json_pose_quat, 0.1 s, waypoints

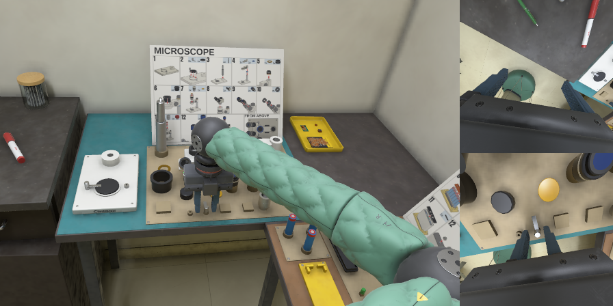R 781 -339 24, 0 0 -100, 24 -97 0, 30. L 671 237 255, 0 0 -100, 50 -87 0, 110. Camera 117 -381 680, 81 0 -59, 7 -99 10
{"right": {"position": [0.781, -0.339, 0.024], "rotation": [0.002, -0.993, -0.119, 0.001], "gripper": 0.030}, "left": {"position": [0.671, 0.237, 0.255], "rotation": [0.001, 0.966, 0.257, 0.001], "gripper": 0.110}}

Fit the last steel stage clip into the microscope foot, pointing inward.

{"right": {"rotation": [0.001, -0.993, -0.117, -0.002], "gripper": 0.008}, "left": {"rotation": [0.001, 0.967, 0.253, 0.001]}}
